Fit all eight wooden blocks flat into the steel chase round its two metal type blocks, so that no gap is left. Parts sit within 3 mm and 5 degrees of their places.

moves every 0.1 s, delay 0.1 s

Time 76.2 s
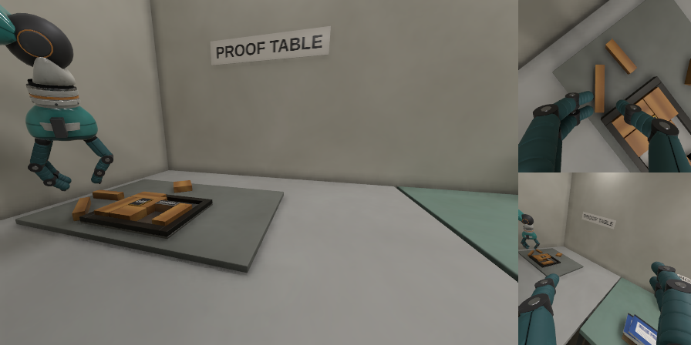C513 R585456228479507597592468523126t500425646i512574647m488574647e587511127 L408526346483596524583501556032t500525646i512476647m488476646e374440280 E546513

L493500499501498500500
hold
L499500500
hold
hold
L498507505493500497500
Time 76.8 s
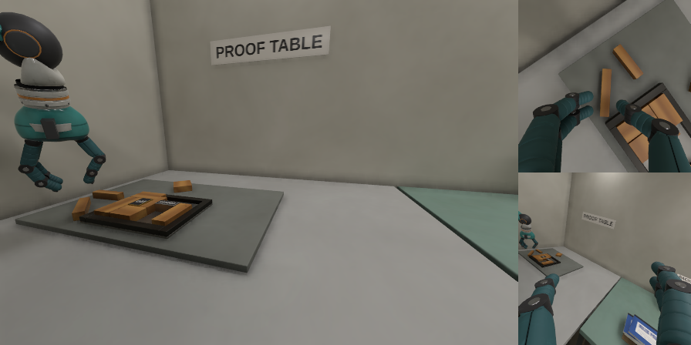C513 R585456228479507597592468523126t500425646i512574647m488574647e587511127 L405526346483595525581500558032t500525646i512476647m488476646e374440277 E546513

L496515509486500494500
L496518510483500493500
L497517509484500493500
L497518505488500495500
L498519502493500497500
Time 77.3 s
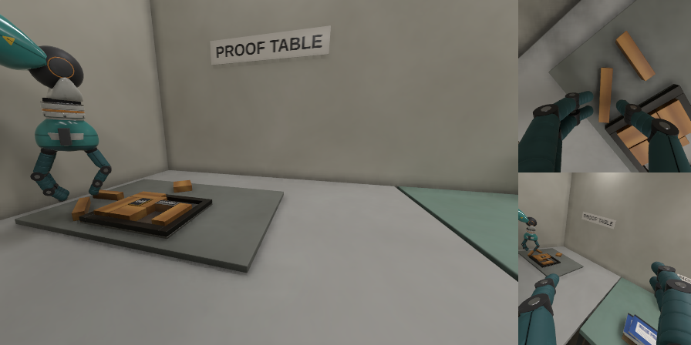C513 R585456228479507597592468523126t500425646i512574647m488574647e587511127 L404535349494600498582506558032t500525646i512476647m488476646e377444290 E546513

L499515501497500499500
L500510500
L500505500500500500500
L500501500
hold
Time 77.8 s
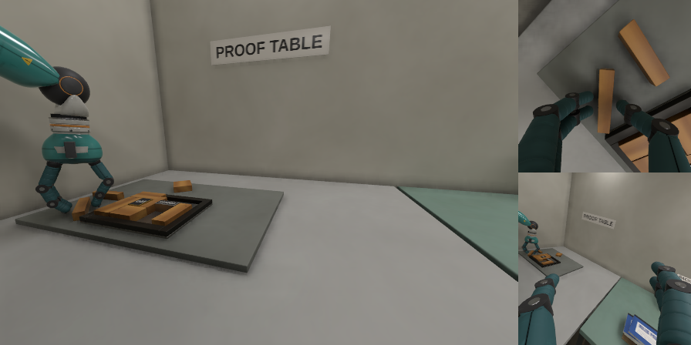C513 R585456228479507597592468523126t500425646i512574647m488574647e587511127 L403540349495600495582507557032t500525646i512476647m488476646e378445293 E546513

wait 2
Lt500495500i500506500m500504500
L500499500
Lt500495500i500506500m500504500
Lt500495500i500506500m500504500
Lt500495500i500506500m500504500
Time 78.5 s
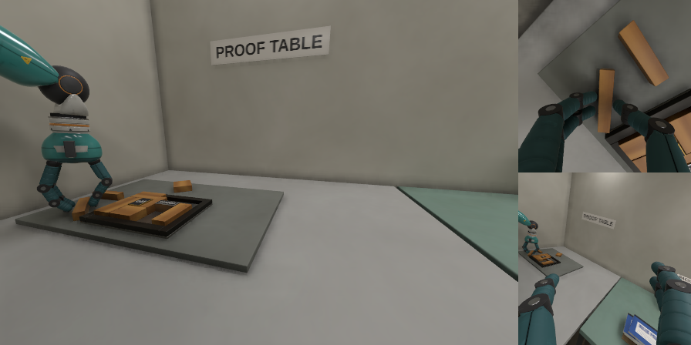C513 R585456228479507597592468523126t500425646i512574647m488574647e587511127 L403540349495600495582507557022t500520646i512482647m488480646e378445293 E546513

Lt500495500i500506500m500504500
Lt500500499i500501499m500504500
Lt500501499m500504500
L500500500t500496499i500504499m500501500
L500498500t500491498i500507499m500502499
L501493500t500487496i500509498m500504498
L501487500i500510497m500507497e496501494
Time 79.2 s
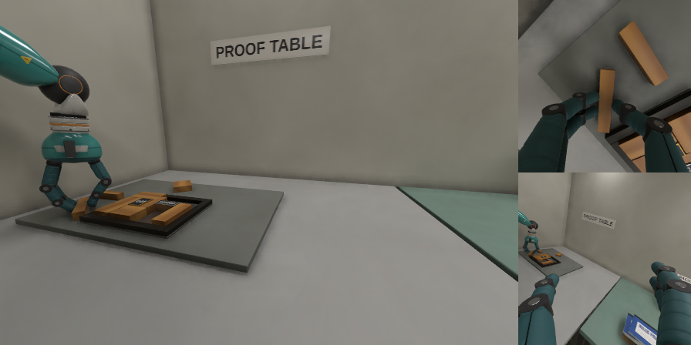C513 R585456228479507597592468523126t500425646i512574647m488574647e587511127 L403539349495600495582507557016t500517646i512485648m488484647e378444293 E546513

L501483500i500510496m500508497
L503482500
L506486501
L508491502
L506496501
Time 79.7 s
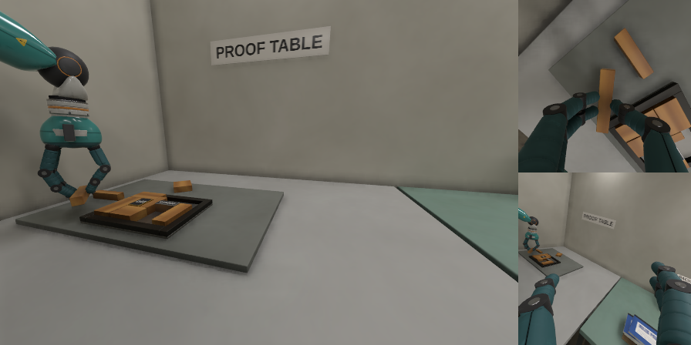C513 R585456228479507597592468523126t500425646i512574647m488574647e587511127 L405531350495600496582507557015t500516646i512485647m488484646e377444291 E546513

hold
hold
hold
L513500502500496500500
L526500504500492500500
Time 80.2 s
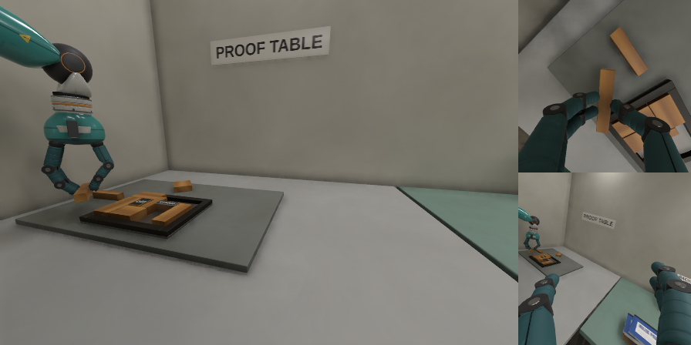C513 R585456228479507597592468523126t500425646i512574647m488574647e587511127 L408531350495600495580507559015t500516646i512485647m488484646e378444292 E546513

L535501506500488500500
L539500506500485500500
L540500506500483500500
L539500506500483500500
L538500506500483499500
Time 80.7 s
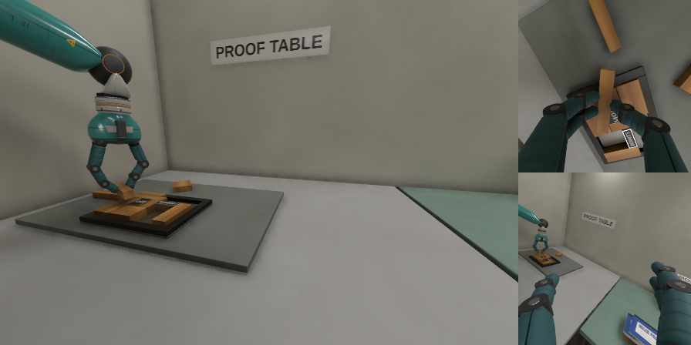C513 R585456228479507597592468523126t500425646i512574647m488574647e586511127 L427531353496600494564507577015t500516646i512485647m488484646e383446301 E546513

L538499506500483499500
L538500506500483500500
L538501506500484500500
L535502505500487500500
L528503504500490500500
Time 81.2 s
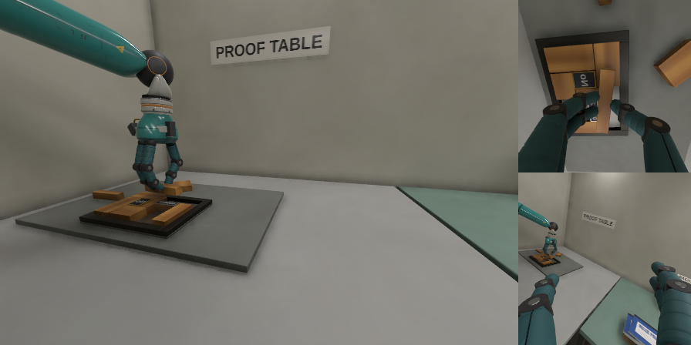C513 R585456228479507597592468523126t500425646i512574647m488574647e586511127 L447531356498600493537507593015t500516646i512485647m488484646e392451313 E546513

L520504503500493500500
L513505502500496500500
L507505501
L503505500
hold
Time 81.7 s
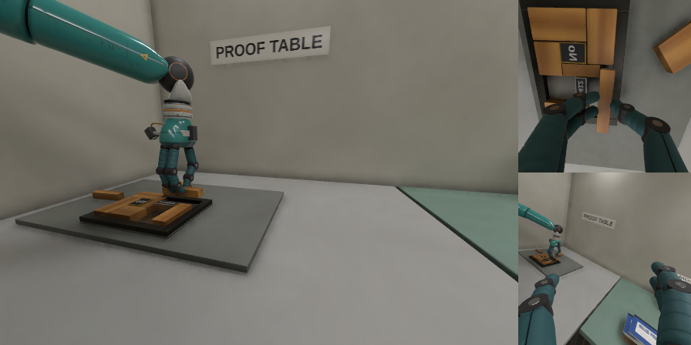C513 R585456228479507597592468523126t500425646i512574647m488574647e586511127 L456533357498600493529507595015t500516646i512485647m488484646e398454319 E546513

hold
hold
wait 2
L499499501499497500500
L498498502498495501500
L498499502498497501500
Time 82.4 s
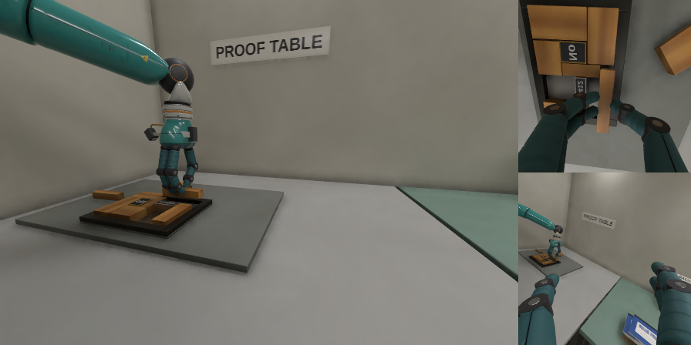C513 R585456228479507597592468523126t500425646i512574647m488574647e587511127 L455534358497600492525509596015t500516646i512485647m488484646e399454320 E546513

L499501501
L499504500
L500506500
L499506499
L499505499
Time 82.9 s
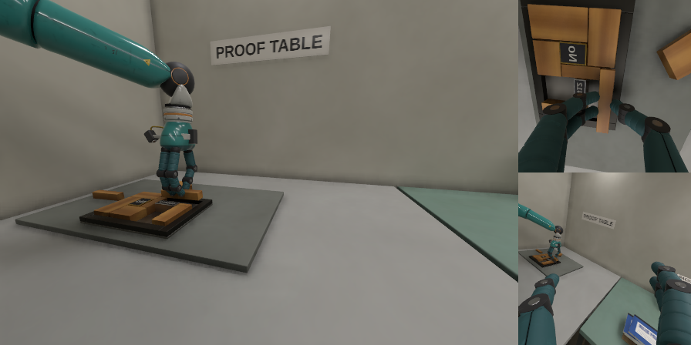C513 R585456228479507597592468523126t500425646i512574647m488574647e587511127 L455535358497600491525510596015t500516646i512485647m488484646e399455320 E546513

L499505499
L499505499
L500505500
L500505501
hold
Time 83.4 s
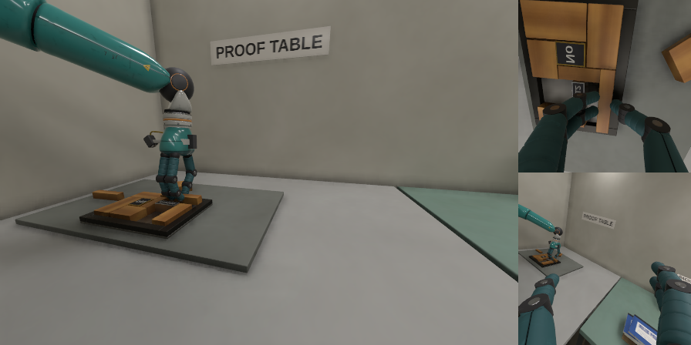C513 R585456228479507597592468523126t500425646i512574647m488574647e586511127 L454538358497600491525510596015t500516645i512485647m488484646e399455321 E546513

L500502500
hold
hold
L500501500t500495498i500505498m500504498
Lt500501500i500501500m500501500
Lt500502500i500499500m500499500
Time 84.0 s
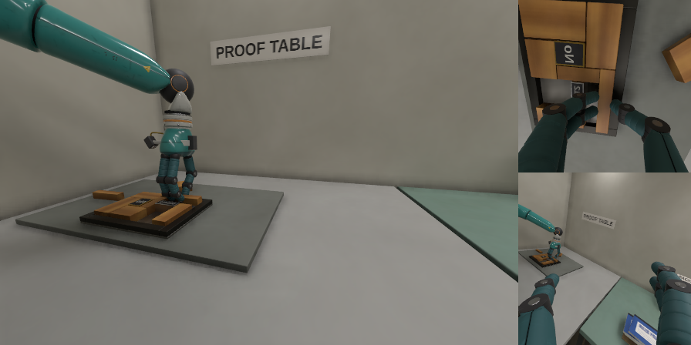C513 R585456228479507597592468523126t500425646i512574647m488574647e586511127 L454538358497600491525509596016t500516645i512484647m488483646e399455321 E546513

L500499500t500503500i500497500m500497500
L499490500t500504500i500496499m500496499
L497480501501499501500t500508500i500492499m500493500
L486474502504499502500t500506500m500495500
L473473503507500502500i500496499
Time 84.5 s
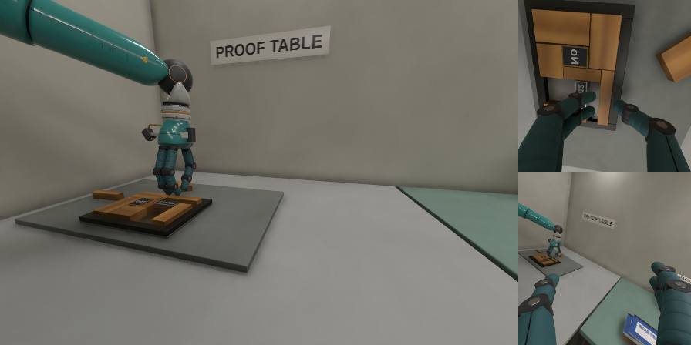C513 R585456228479507597592468523126t500425646i512574647m488574647e586511127 L452531358496600494524507597030t500524645i512477647m488477646e396453318 E546513

L461481505509500503500i500499500
L454492506510500503500
L451499507511500503500e475492470
L451501507511500504500
L452501507511500504500
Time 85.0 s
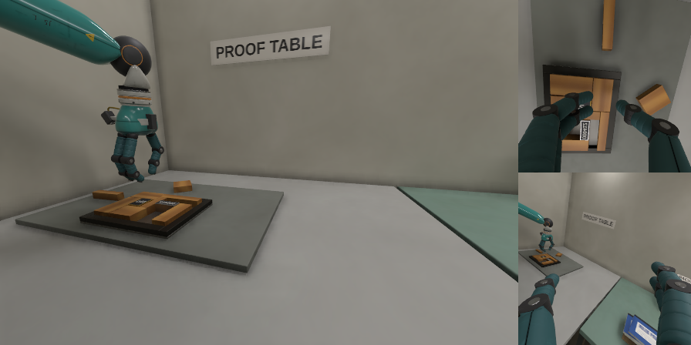C513 R585456228479507597592468523126t500425646i512574647m488574647e587511127 L428526362491599513524490597032t500525645i512476647m488476646e383447302 E546513

L453502506510500504500
L460501505508500502500
L467501504506500502500
L475501504504500502500
L482501503503500501500
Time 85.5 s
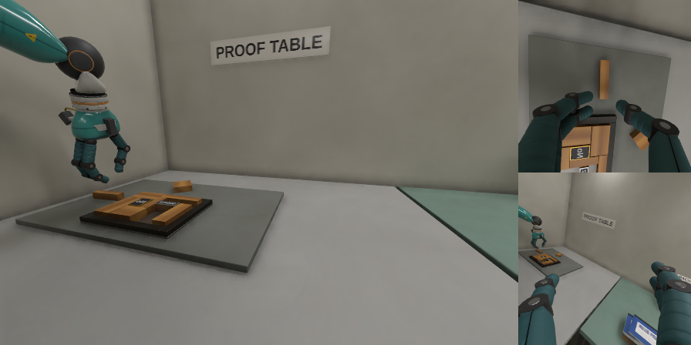C513 R585456228479507597592468523126t500425646i512574647m488574647e586511127 L408527365486596526525478594032t500525645i512476647m488476646e378443291 E546513

L489500502
L493500501
hold
L499500500
hold
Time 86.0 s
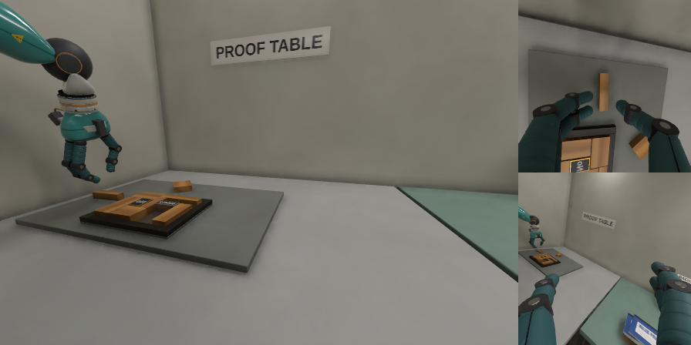C513 R585456228479507597592468523126t500425646i512574647m488574647e586511127 L404527366486595527525477594032t500525645i512476647m488476646e377443290 E546513

hold
L498506504494500498500
L496511508488500496500
L497513509485500495500
L498512508485500495500
L498513507485500495500
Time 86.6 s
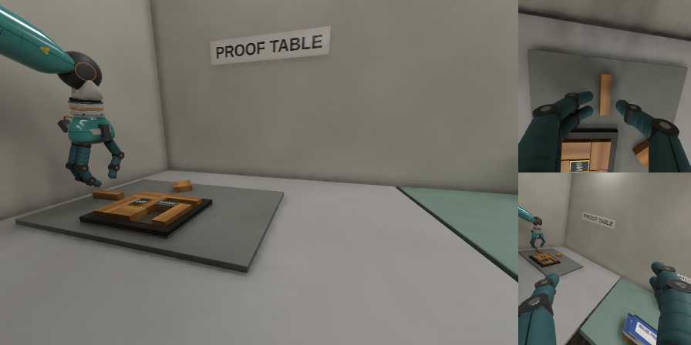C513 R585456228479507597592468523126t500425646i512574647m488574647e586511127 L403532368493599507524495597032t500525645i512476647m488476646e381446299 E546513

L498514506486500495500
L499515503491500496500
L500515501
L500512500
L499508499
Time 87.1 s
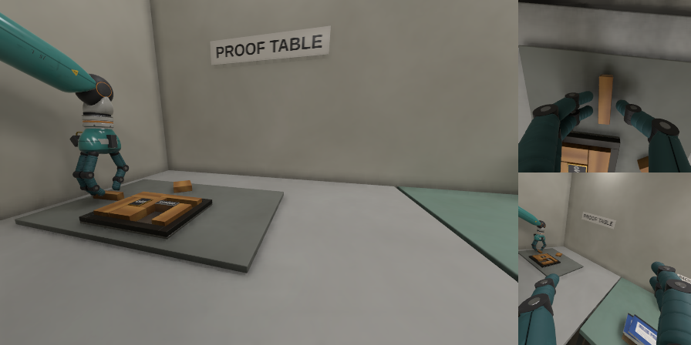C513 R585456228479507597592468523126t500425646i512574647m488574647e586511127 L402540370498600493524507597032t500525645i512476647m488476646e386450307 E546513

hold
hold
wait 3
L501500501t500496500i500505500m500504500
L501500502
Lt500496500i500505500m500504500
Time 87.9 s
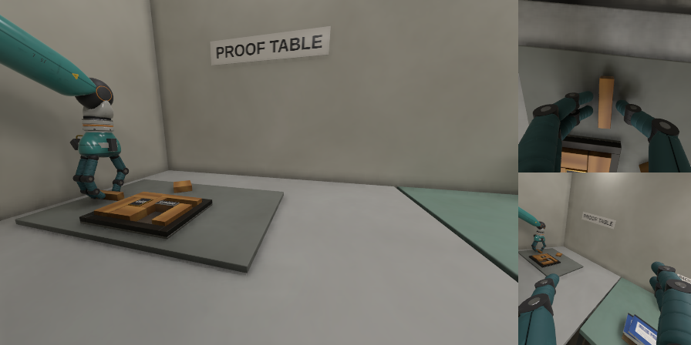C513 R585456228479507597592468523126t500425646i512574647m488574647e586511127 L402541370498600493524507597028t500523645i512478647m488478646e387450308 E546513

Lt500496500i500505500m500504500
Lt500496500i500505500m500504500
Lt500496500i500505500m500504500
Lt500496500i500506500m500504500
Lt500501500i500501499m500504500
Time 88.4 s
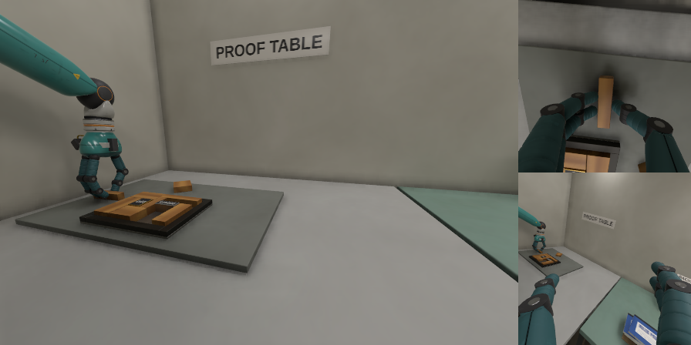C513 R585456228479507597592468523126t500425646i512574647m488574647e586511127 L403540370498600493524507597018t500518645i512484647m488483646e387450308 E546513

Lt500499500i500502499m500501500
L500499500t500495498i500505498m500502499
L500493501t500490497i500507498m500504498
L500487500t500489496i500508497m500506497
L501482499
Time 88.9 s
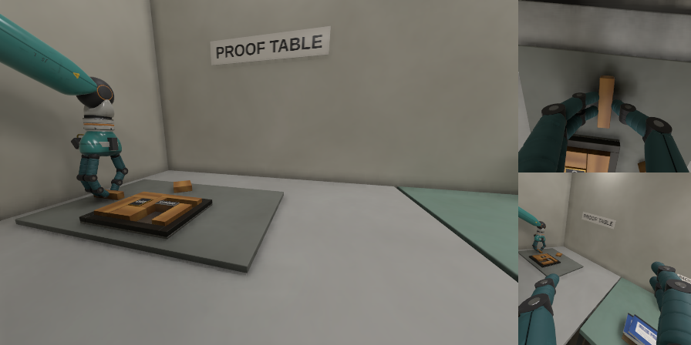C513 R585456228479507597592468523126t500425646i512574647m488574647e586511127 L403538370498600493524507597015t500517645i512485647m488484646e386450307 E546513

L503481499i500509497m500507498
L506486498
L508492498
L505497498499500500500
hold
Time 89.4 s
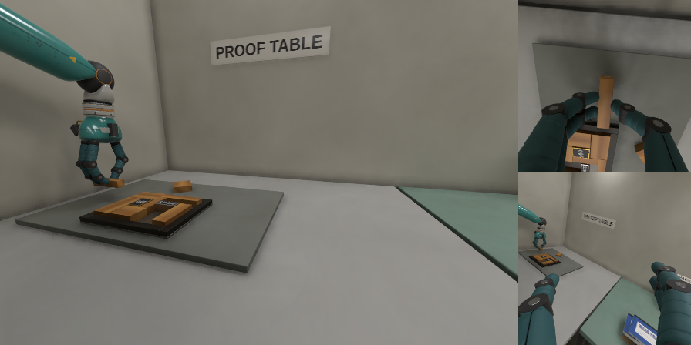C513 R585456228479507597592468523126t500425646i512574647m488574647e586511127 L405531369498600493524507597015t500517645i512485647m488484646e385448305 E546513

L500500500
hold
hold
L512500496
L525500492
L535500489500501500500
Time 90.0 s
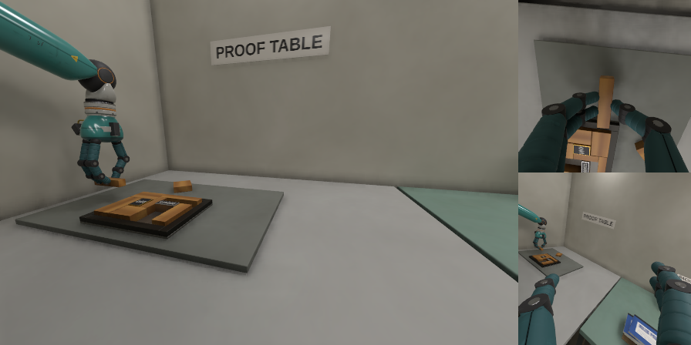C513 R585456228479507597592468523126t500425646i512574647m488574647e587511127 L407531368498600493523507597015t500517645i512485647m488484646e385448305 E546513

L540499487e502504504
L543499486500501500500
L544499486
L543500485499501500500
L542500485499502500500
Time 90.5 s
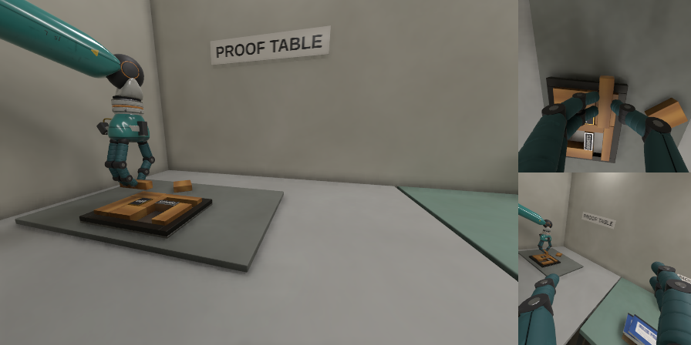C513 R585456228479507597592468523126t500425646i512574647m488574647e587511127 L429531362498600493525507597015t500517645i512485647m488484646e387449308 E546513

L542500486500502499500
L540500487
L534501489
L528503491
L520505493499501500500
